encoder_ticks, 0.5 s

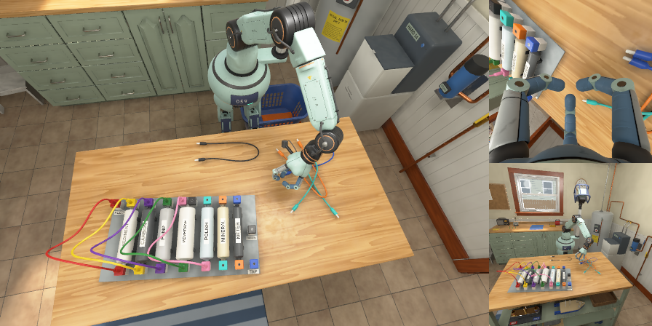R joints -16 43 80 -38 59 -49, 593 36 122, 12 -49 -86, 10 87 -48, 20, tips 0 -18 133, 16 9 133, -16 9 133. Torso joints 304. Base. Camera 884 -197 937, -42 12 -90, 19 98 4
1871,2536,2955,1618,2723,1494,20,0,-18,133,16,9,133,-16,9,133,304,0,0,2048

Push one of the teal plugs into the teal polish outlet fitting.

1898,2570,2892,1705,2716,1552,20,0,-18,133,15,9,133,-17,9,133,304,0,0,2048
